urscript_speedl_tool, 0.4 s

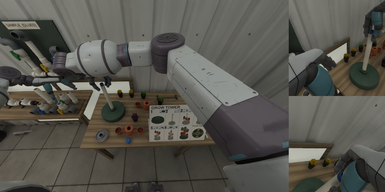R -288 454 486, 1 100 0, 67 0 74, 40, tips 22 28 153, 30 89 155, 6 88 154. L -559 503 460, 38 90 -20, -47 0 -88, 119, tips 22 14 152, 30 -130 154, 6 -130 154. Base. Camera 785, 0 75 66, 100 0 0

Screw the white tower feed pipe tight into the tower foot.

speedl(in_tool([-0.003, -0.003, 0.001, 0.00, 0.00, -1.91]), a=5) # right
rq_move(168) # right
set_thumb([0.000, 0.000, 0.000]) # right
set_index([0.000, 0.000, 0.000]) # right
set_middle([0.000, 0.000, 0.000]) # right
speedl(in_tool([0.000, 0.000, 0.000, 0.00, 0.00, 0.00]), a=5) # left
rq_move(0) # left
set_thumb([0.000, 0.000, 0.000]) # left
set_index([0.000, 0.000, 0.000]) # left
set_middle([0.000, 0.000, 0.000]) # left
set_base([0.000, 0.000, 0.000])
